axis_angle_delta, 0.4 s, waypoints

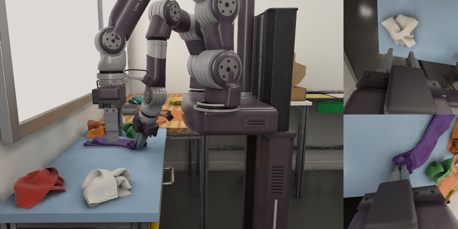R 313 -58 820, 32 -39 -86, 56 -66 50, 6. L 328 301 952, 0 0 -100, 0 -100 0, 42. Base. Camera 183 993 1136, 0 -98 -19, -100 0 -1

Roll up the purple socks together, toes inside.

right position: -0.4 0.5 0.5; rotation: 0.78 0.59 -0.21 6.3; gripper: 0.5
left position: 0.0 0.0 0.0
base: 0.0 0.0 0.0
